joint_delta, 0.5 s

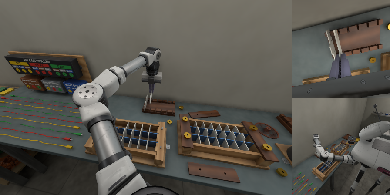R joints -50 104 85 79 77 97 148, 817 91 1006, 0 0 -100, 2 -100 0, 2. Torso joints 606. Base. Camera 255 16 1409, 76 15 -63, 19 -98 0

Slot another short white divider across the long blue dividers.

R336519433673455522474498 B500500500
